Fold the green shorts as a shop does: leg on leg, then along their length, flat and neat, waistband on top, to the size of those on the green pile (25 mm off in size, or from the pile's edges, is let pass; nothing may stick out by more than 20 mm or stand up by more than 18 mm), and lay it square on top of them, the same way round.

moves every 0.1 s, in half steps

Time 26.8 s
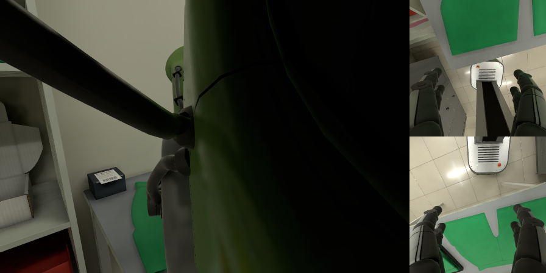C514 R554547380500600500407500464126t518426647i518574647m482574647r482426647e596513321 L494555356500600500594500535126t518574647i518426647m482426647r482574647e505515283

R501500498 L501500498
B501498503
B503494510
B506489519
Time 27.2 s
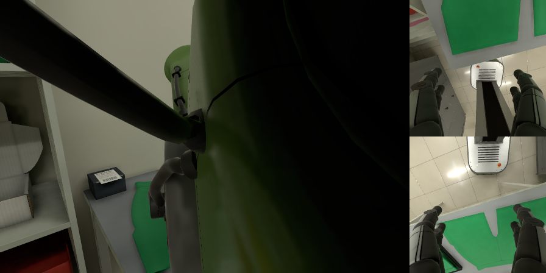C514 R554547380500600500407500463126t518426647i518574647m482574647r482426647e596513322 L493555355500600500593500537126t518574647i518426647m482426647r482574647e506516283

B510483528
B513477538
B516473546
B519469554
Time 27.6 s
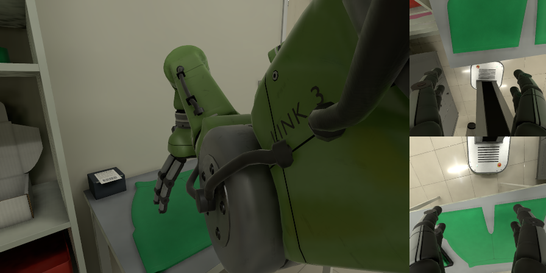C514 R549547389500600500413500451126t518426647i518574647m482574647r482426647e598513334 L493555356500600500587500548126t518574647i518426647m482426647r482574647e512516286

B521465561
B523461567
B525458572
B527457575
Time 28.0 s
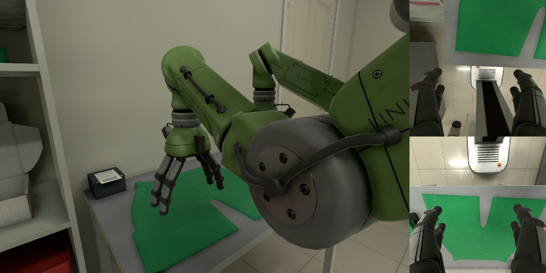C514 R539547401500600500425500434126t518426647i518574647m482574647r482426647e598513357 L491555358500600500575500566126t518574647i518426647m482426647r482574647e524516293

R501500503 B528455578
L499500502 B529454580
B529454580
B528455579
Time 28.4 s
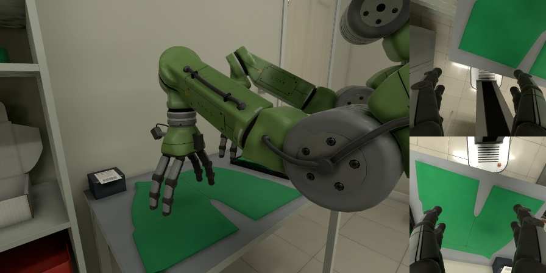C514 R524547413500600500443500418126t518426647i518574647m482574647r482426647e592513384 L488555359500600500557500582126t518574647i518426647m482426647r482574647e536515304

B527456577
B526458574
B525460569
B522463563
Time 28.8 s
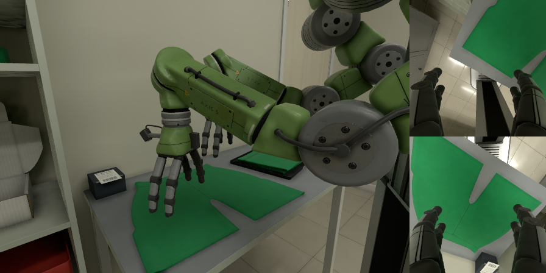C514 R508547420500600500462500407126t518426647i518574647m482574647r482426647e581513408 L485555359500600500538500593126t518574647i518426647m482426647r482574647e545515316

B520467558
B517471551
B514475542
B511480534
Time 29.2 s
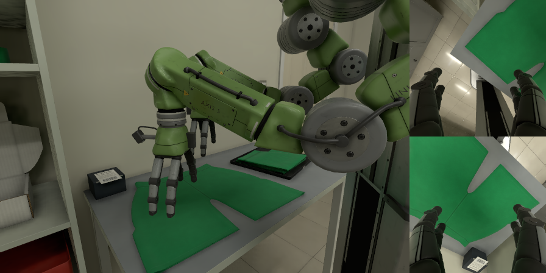C514 R497547423500600500476500403126t518426647i518574647m482574647r482426647e570513422 L483555359500600500524500597126t518574647i518426647m482426647r482574647e549515326

B508486525
B505491515
B502496506
hold
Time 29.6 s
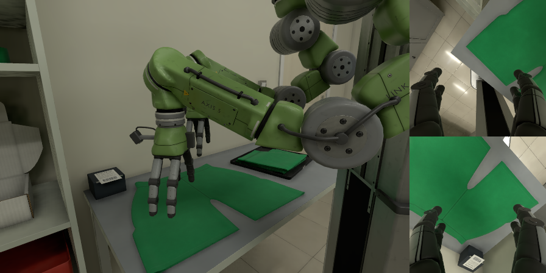C514 R494547423500600500480500402126t518426647i518574647m482574647r482426647e566513426 L482555359500600500520500598126t518574647i518426647m482426647r482574647e550515329

hold
hold
hold
hold
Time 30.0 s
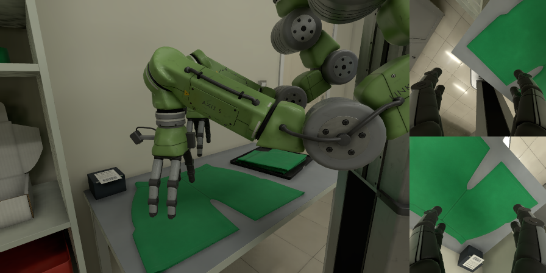C514 R494547422500600500480500402126t518426647i518574647m482574647r482426647e566513426 L483555359500600500520500598126t518574647i518426647m482426647r482574647e550515329

hold
R502510501e500510500 L502510501e500510500
R503526499e500526500 L503526499e500526500
R501538498e500540500 L501538498e500540500
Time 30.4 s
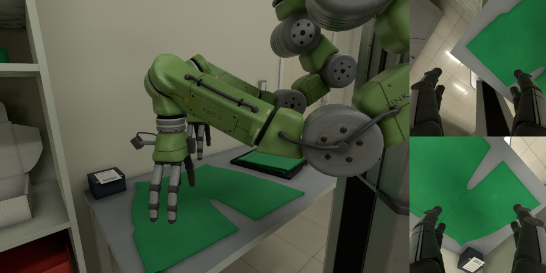C514 R494552423500600500480500402126t518426647i518574647m482574647r482426647e566516426 L483559359500600500520500598126t518574647i518426647m482426647r482574647e550518329

R501542498e500544500 L501542498e500544500
R501538498e500540500 L503538499e500540500
R503524499e500526500 L502526501e500528500
hold
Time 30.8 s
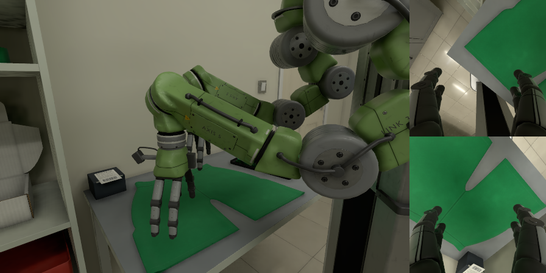C514 R494558423500600500480500402126t518426647i518574647m482574647r482426647e566524426 L482566359500600500520500598126t518574647i518426647m482426647r482574647e550527329

R502502501
hold
hold
hold
R496498502500502500500t500504500i500496500m500496500r500504500 L501500498500494500500t500496500i500504500m500504500r500496500
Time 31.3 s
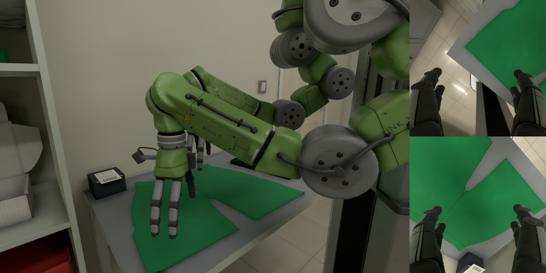C514 R494559423500600500480500402126t518426647i518574647m482574647r482426647e566524426 L483566359500600500520500598126t518574647i518426647m482426647r482574647e550527329

R491498506500504500500t500509500i500491500m500491500r500509500 L498500499500488500500t500490500i500510500m500510500r500490500
R486500510500506500500t500512500i500489500m500489500r500511500 L497502501500482500500t500488500i500512500m500512500r500488500
R481500514500508500500t500510500i500489500m500489500r500511500 L497504501500478500500t500490500i500511500m500511500r500489500
R475500517500508500500t500507500i500489500m500489500r500511500 L494506501500472500500t500493500i500511500m500511500r500489500
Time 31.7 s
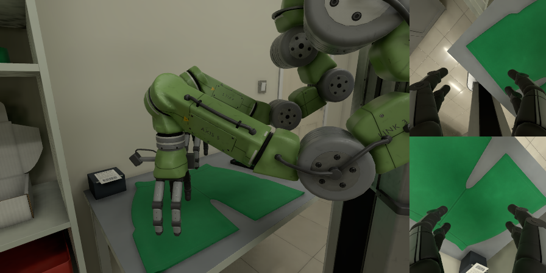C514 R491559425500600500476500403107t518438647i518562647m482562647r482438647e563524426 L482567359500600500507500600107t518561647i518439647m482439647r482561647e549528330

R471502519500510500500t500505500i500489500m500489500r500511500 L494506501500466500500t500495500i500511500m500511500r500489500
R468504520502512501500t500505500i500489500m500489500r500511500 L494508501500464500500t500495500i500511500m500511500r500489500
R468504520502512501500t500506500i500489500m500489500r500511500 L493508500500464500500t500494500i500511500m500511500r500489500
R470504521501512503500t500507500i500489500m500489500r500511500 L493508500500464500500t500493500i500511500m500511500r500489500
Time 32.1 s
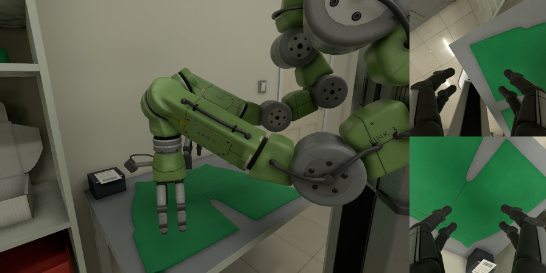C514 R484560429500600500468500405087t518445647i518549647m482549647r482451647e555525427 L480569359500600500480500598087t518554647i518452647m482452647r482548647e547530331

R470504521499512502500t500508500i500489500m500489500r500511500 L494508501500464500500t500492500i500511500m500511500r500489500e497502501
R470506521500510500500t500509500i500489500m500489500r500511500 L494510501499464502500t500491500i500512500m500512500r500488500e499498502
R470508521502512501500t500509500i500495500m500495500r500505500 L494510501499464502500t500491500i500505500m500505500r500495500e497500501
R470508521501512503500t500509500i500495500m500495500r500505500e472500506 L494510501500464500500t500491500i500505500m500505500r500495500e496504502
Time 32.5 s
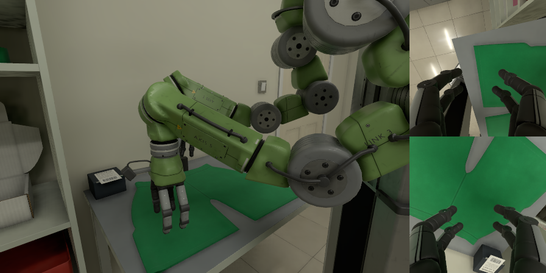C514 R477561434500600500460500409065t518456647i518537647m482537647r482463647e548526428 L478571359500600500454500589064t518544647i518464647m482464647r482536647e546531331

R468508520499512502500t500509500i500496500m500496500r500504500e472494506 L493510500500464500500t500491500i500503500m500503500r500497500e494504501
R468508520500512500500t500502499i500495499m500495499r500505499e471496508 L494512501500464500500t500498499i500506499m500506499r500494499e496502502
R470512521502510501500t500510498i500482496m500482496r500518496e471498508 L494512501500464500500t500490498i500518496m500518496r500482496e496502502
R470512521502510501500t500504500i500499500m500499500r500501500e474496507 L493510500502464501500t500496500i500501500m500501500r500499500
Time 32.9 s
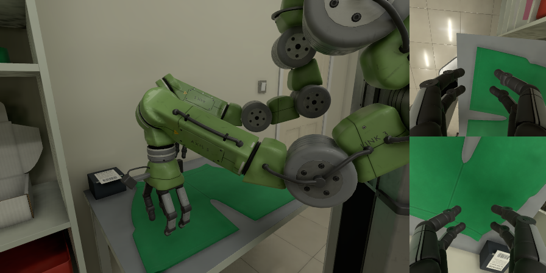C514 R469564439500600500452500412050t518464646i518530646m482530646r482470646e542525430 L476573360501600500431501573049t518536646i518471646m482471646r482529646e545531331

R470512521499512502500t500509499i500492498m500492498r500508498 L493512500502462501500t500491499i500507499m500507499r500493499
R470512521501512503500t500499501i500508502m500508502r500492502 L494512501500462500500t500501501i500491502m500491502r500509502
R468514520502512501500i500506501m500506501r500494501 L494510501499464502500
R468516520500512500500 L494512501499466502500i500493501m500493501r500507501
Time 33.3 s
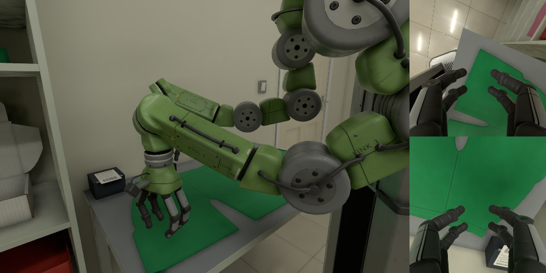C514 R462567444501600500444500417045t518468647i518530646m482530646r482470646e535525432 L475576360500600500414500550046t518532646i518470647m482470647r482530647e543535332

R470516521499512502500 L494514501500464500500
R470518521501512503500 L493512500500464500500
R471518519502512501500 L493512500500464500500
R470520521502512501500 L494514501500464500500
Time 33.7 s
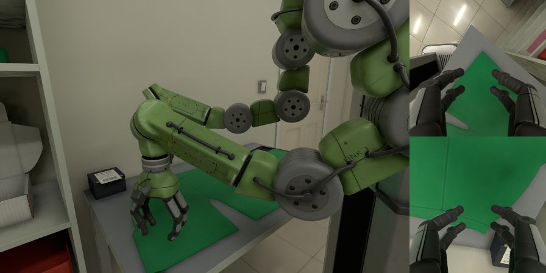C514 R455571448501600500437500423049t518467647i518533647m482533647r482468647e528527434 L473579360500600500403500525050t518533647i518467647m482467647r482533647e541538333

R470520521501510503500 L494514501500464500500
R470520521501510503500 L494512501500464500500
R470522521500512500500 L494512501500464500500
R468524520500512500500 L493514500500464500500
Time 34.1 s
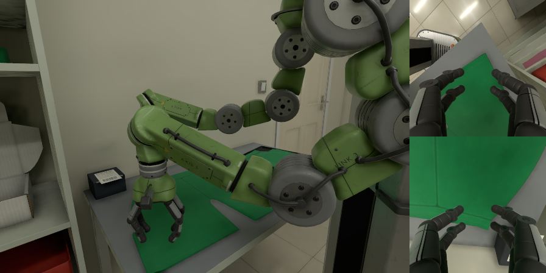C514 R447576453501600500430500428049t518467647i518533647m482533647r482467647e521527437 L471583361500600500400500497050t518533647i518467647m482467647r482533647e540541333

R468524520501512503500 L493514500500464500500
R470524521501512503500 L494514501502464501500
R471526519502510501500 L494514501502464501500
R471526519502510501500 L493514500499464502500
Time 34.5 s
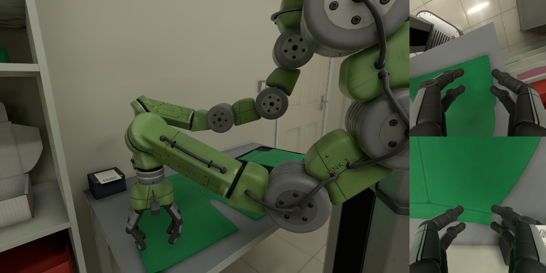C514 R440582458501600500424501435049t518467647i518533647m482533647r482467647e515527440 L469586361500600500405500469050t518533647i518467647m482467647r482533647e538544334

R471526519501512503500 L494514498499464502500
R475524517499510502500 L496512500500470500500
R479520515499508502500 L497510501500476500500
R485514512501506503500 L497508501500480500500
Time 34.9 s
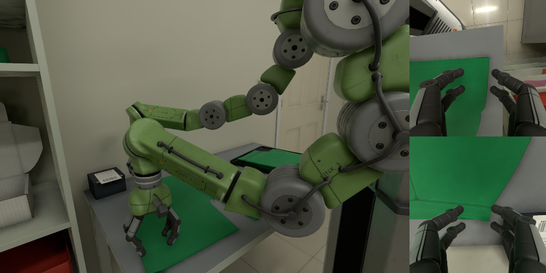C514 R434588462501600499419500441049t518467647i518533647m482533647r482467647e508524442 L468589361500600500415500448050t518533647i518467647m482467647r482533647e537546334

R491510506502504501500 L500506500500486500500
R496504502
hold
hold
hold
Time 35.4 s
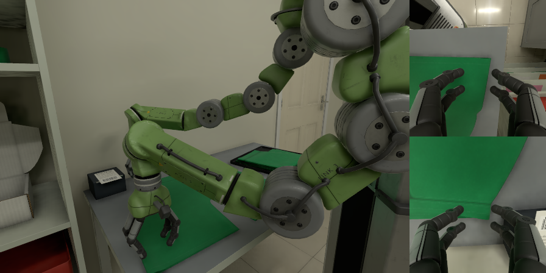C514 R432590463500600500418500442049t518467647i518533647m482533647r482467647e507524443 L467590361500600500418500443050t518533647i518467647m482467647r482533647e537547334

hold
hold
R504496498 L503498499
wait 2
L501498498
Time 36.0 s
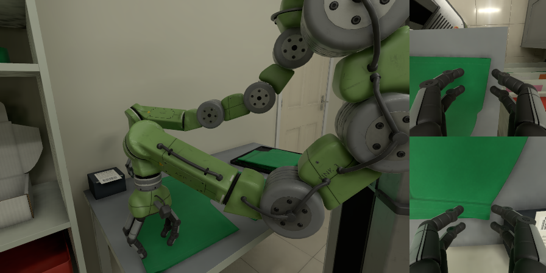C514 R432590463500600500418500442049t518467647i518533647m482533647r482467647e507524443 L467590361500600500418500443050t518533647i518467647m482467647r482533647e537547334

hold
R503502499t500502500i500498500m500498500r500502500 L501502498t500499500i500501500m500501500r500499500
R503508499t500507498i500490498m500490498r500510498 L503508499t500493499i500510498m500510498r500490498
R503514499t500502500i500498500m500498500r500502500 L503516499t500498500i500502500m500502500r500498500
R503522499t500505499i500493499m500493499r500507499 L503522502t500495499i500507499m500507499r500493499
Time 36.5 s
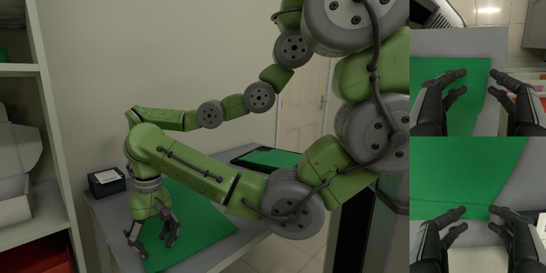C514 R432592463500600500418500442039t518472646i518527646m482527646r482473646e507524443 L467592361500600500418500443040t518528646i518472646m482472646r482528646e537548334

R504526500t500499501i500502501m500502501r500498501 L503526502t500501501i500499501m500499501r500501501
R504528500 L503528499502498501500
R503524499 L503524499t500501500
R503518499499500502500 L504518500
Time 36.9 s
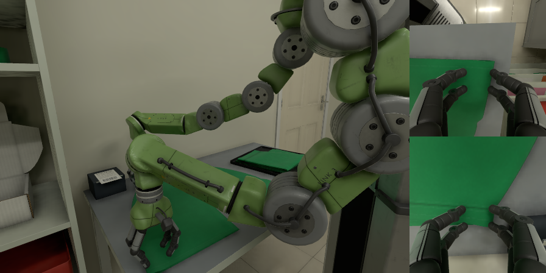C514 R433598463500600500418500442041t518471647i518528647m482528647r482472647e507525443 L468598361500600500418500442041t518529647i518472647m482472647r482528647e538550334

R503510499 L503510499i500499500m500499500r500501500
L503504499
hold
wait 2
L500500500
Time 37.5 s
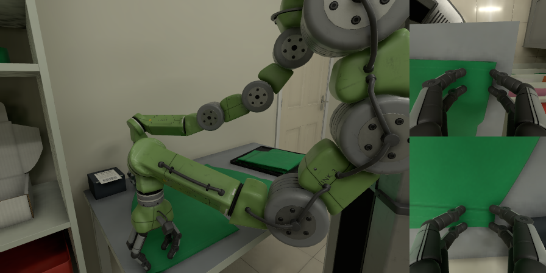C514 R433599463500600500418500442042t518471647i518529647m482529647r482471647e507526443 L468599362500600500418500442042t518529646i518471647m482471647r482529647e539550334

R503502499 L500504500
R503504499 L503508499
R503504499 L503508499
L501506498
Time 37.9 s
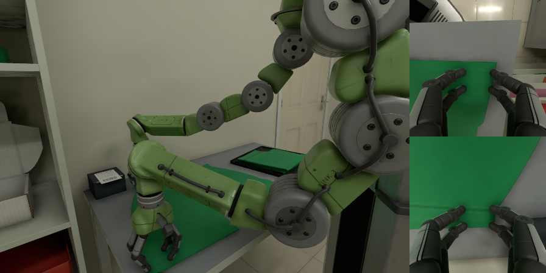C514 R433600463500600500418500442042t518471647i518529647m482529647r482471647e507526443 L468600362500600500418500442042t518529646i518471647m482471647r482529647e539551334

R503502499 L501508498
R501504498 L503510499
R501504498 L503510499
L501508498
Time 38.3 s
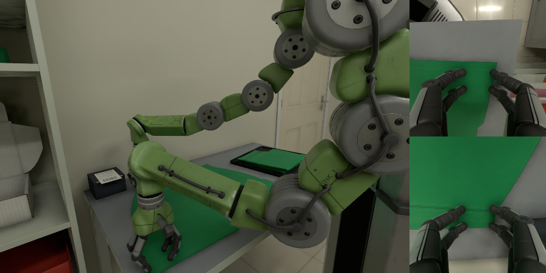C514 R433600463499600500418499442042t518471647i518529647m482529647r482471647e507526443 L468601362500600501418500442041t518529646i518471646m482472646r482529647e539551334

R503504499
R503506499r500499500 L501506498
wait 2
Ri500501500m500501500
Lm500499501
Li500499501
hold
Rt500505500i500496500m500496500r500504500 Lt500496500i500504500m500505500r500495500
hold
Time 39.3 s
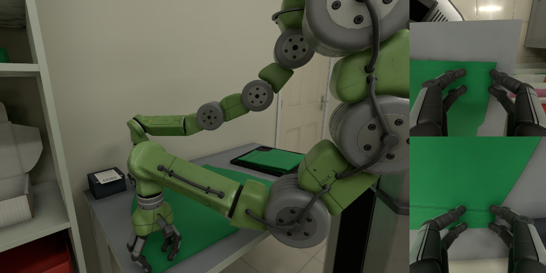C514 R433600463499600500418500442041t518471647i518528646m482529646r482471646e507526443 L468601362500600501418501442041t518528646i518471646m482471647r482528647e539551334

Rt500505500i500495500m500495500r500504500 Lt500496500i500505500r500495500
Rt500506499i500495500m500495500r500504500 L501504498t500496500m500505500r500495500
R501504498i500495500m500495500r500504500 Lt500496500i500505500m500505500r500495500
Rt500506500i500495500m500495500r500504500 L499506497t500496500m500505500r500495500
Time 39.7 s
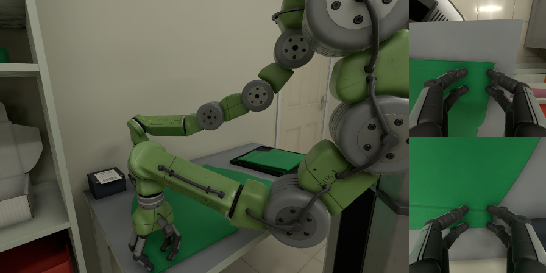C514 R433600463500600500418500442030t518477646i518524647m482524647r482474647e507526443 L468601362500600501418501442032t518522646i518474646m482474647r482523647e539551334

Rt500505500i500495500m500495500r500505500 Lt500496500i500505500m500505500r500495500
Rt500504500i500495500m500495500 Lt500496500m500505500r500495500
Rt500506500i500494500m500495500r500505500 Lt500496500i500505500m500506500r500494500
Rt500505500i500494500m500495500r500506500 Lt500496500i500505500r500494500
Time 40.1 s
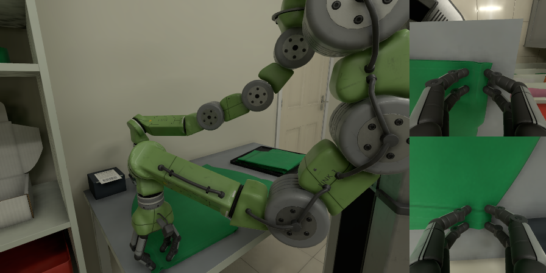C514 R433600463499600500418499443021t518483647i518520647m482520647r482475647e507526443 L468601362500600501418501442025t518517646i518476647m482476647r482517647e539551334

Rt500505500i500494500m500494500 Lt500496500i500505500m500506500r500494500
Rt500506500i500494500m500494500r500501500 Lt500496501i500505500m500501500r500494500
Rt500505500i500493500m500494500 Lt500496500i500506499r500494499
Rt500506499i500493499m500494499r500501499 L500506496t500495500r500494499
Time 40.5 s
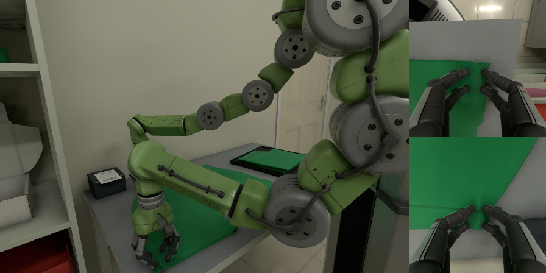C514 R433600463499600500418499442010t518489647i518515648m482515647r482474647e506526443 L468601362500600501418501442018t518513647i518479647m482476647r482511647e539551334

Rt500506499i500492499m500493499 Lt500494500i500506500r500494500
Rt500505500i500492499 L501504498t500495500i500505500r500495500
Rt500505500i500498499m500494500r500501500 Lt500494500i500505500r500495500
Rt500501500i500498499m500495500 L501506498t500494499i500506499r500494499
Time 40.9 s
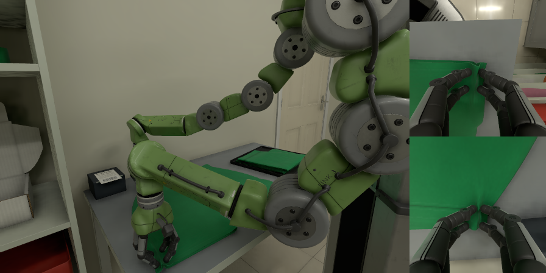C514 R433600463499600500418499442006t518492648i518513648m482509647r482475647e506526443 L468601362500600501418500442010t518507647i518481647m482476647r482506647e539551334

Rt500501499m500495500 L502508497t500494499i500506499r500494499
Rm500494500 Lt500494500i500502500r500495500
Rm500493499 Lt500491496i500515495m500515495r500488494
Rm500493499 Lt500482489i500529486m500530487r500475484
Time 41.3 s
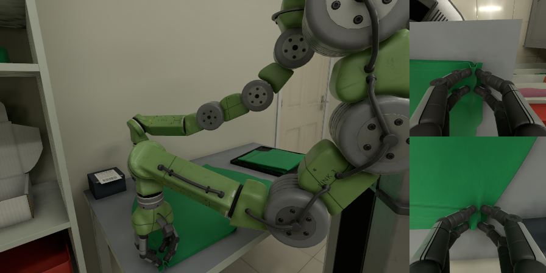C514 R432600463499600500418499442006t518491647i518513648m482506648r482475647e507526443 L468601362500600501419500442004t518502647i518482647m482478647r482500646e539551334

R504508500t500511496i500485494m500486493r500514496 Lt500476483i500540477m500539479r500467475
Rt500520490i500472485m500474484r500528489 Lt500478485i500539478m500537481r500470478
Rt500527484i500463477m500466475r500538482 Lr500471478
R503504499m500470478
Rm500471478r500532484
R502506501 L499508497
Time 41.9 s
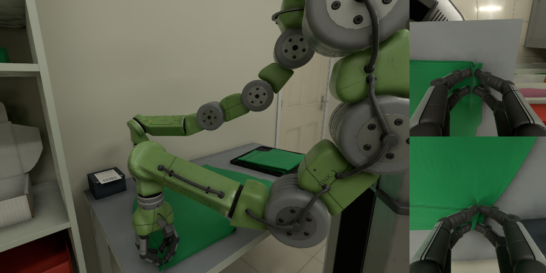C514 R433601463499600499418499442000t518495646i518509646m482499644r482482645e507526443 L468601362500600501418501442001t518500645i518483646m482480646r482497644e539551334

hold
hold
hold
hold
hold
hold
hold
R503508499
hold
R503506499
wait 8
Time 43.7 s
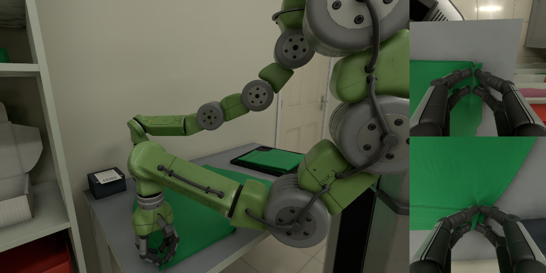C514 R433601463499600499418499442000t518495646i518509646m482499644r482482645e507526443 L468601362500600501418501442001t518500645i518483646m482480646r482497644e538551334

R502504501 L502500497
R503502502 L503494499
R505500503 L506486502
R506496502 L508474503497502501500
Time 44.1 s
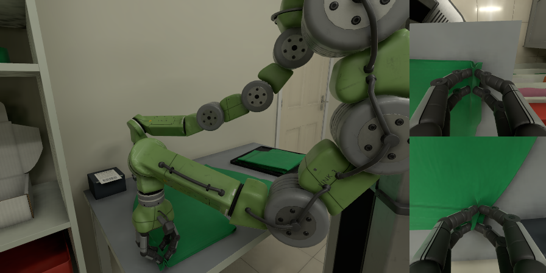C514 R433600463500600499418499443000t518495646i518509646m482499644r482482645e507526443 L469599362500600500418500442001t518500645i518484646m482481646r482497644e539551334

R508494503503500499500 L510464506
R508492505 L515460510
R508490505 L517460511
R508490505 L517460511
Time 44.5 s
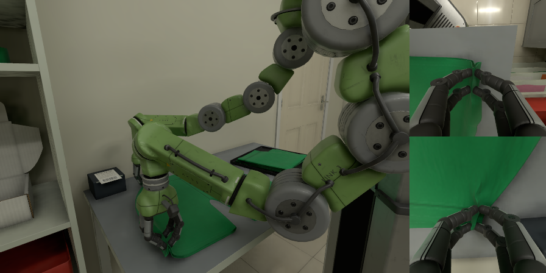C514 R434599464500600500418500443000t518495646i518509646m482499644r482482645e508527443 L471590364500600500418499443001t518500645i518484646m482481646r482497644e539548334

R508492503 L517460514
R508492503 L519462515
R507494504 L521462516
R507494504e499500502 L523462517e504468500
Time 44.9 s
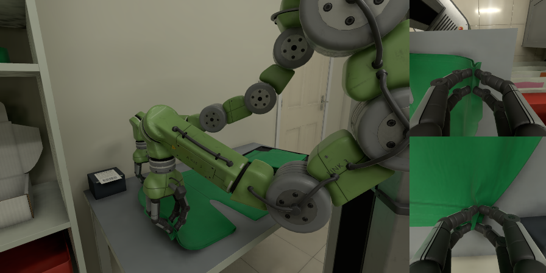C514 R435598465500600500418500442000t518495646i518509646m482499644r482482645e510528443 L475582368500600500418499443001t518500645i518484646m482481646r482497644e540544334

R510494504e499502502 L526462519e507462500
R510494504 L527462522
R510496504 L528464523
R510498504 L528464523
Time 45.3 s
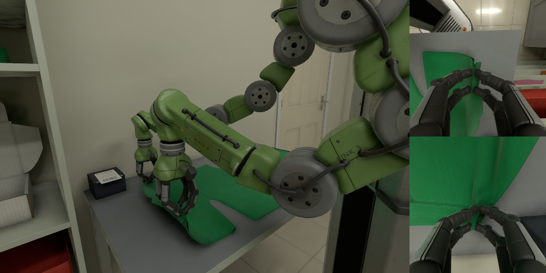C514 R437597466500600500418500443000t518495646i518509646m482499644r482482645e511528443 L481573373500600499418499443001t518500645i518484646m482481646r482497644e542538334

R508498503 L528470520
R506496502 L524474518
L517480514
R504500500 L512488510
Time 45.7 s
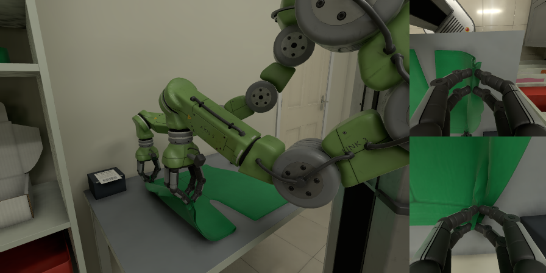C514 R438597466500600500418500443000t518495646i518509646m482499644r482482645e512529444 L485568377500600499418499443001t518500645i518484646m482481646r482497644e543533334

L508494505
hold
hold
hold
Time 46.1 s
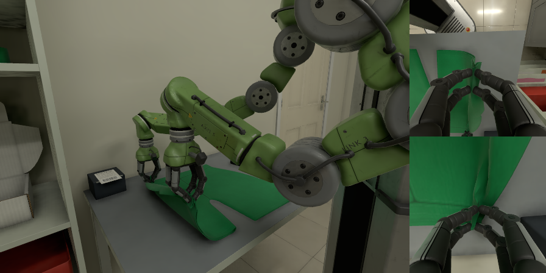C514 R438597466500600500418500443000t518495646i518509646m482499644r482482645e512529444 L486568377500600499418500443001t518500645i518484646m482481646r482497644e543533334

hold
hold
R502494501 L501494498
R502480501e494478501 L501482498e499480502
R503464499e494460501 L502466497e500464500
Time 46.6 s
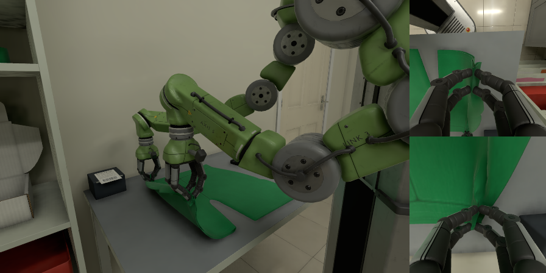C514 R438594467500600500418500443000t518495646i518509646m482499644r482482645e512528444 L486565377500600499418500443001t518500645i518484646m482481646r482497644e543531334

R501452498e497452501 L504452498e499454502
R504448498e497454501 L503448499e497452501
R503450499e497454501 L503452499e496454502
R501460498e494454501 L501462498e499462502
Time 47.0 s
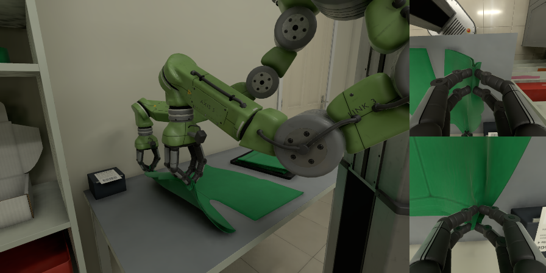C514 R438583466500600500418500443000t518495646i518509646m482499644r482482645e512518444 L486555377500600499418500443001t518500645i518484646m482481646r482497644e543521334

R500476500e494468501 L501478498
R501492498500500500500e496488502
hold
hold
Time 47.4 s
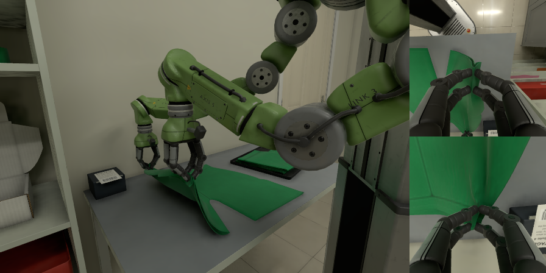C514 R438582466500600500418500443000t518495646i518509646m482499644r482482645e512514444 L486553377500600499418500443001t518500645i518484646m482481646r482497644e543518334

hold
R503496499
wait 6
B499499500
B494494500
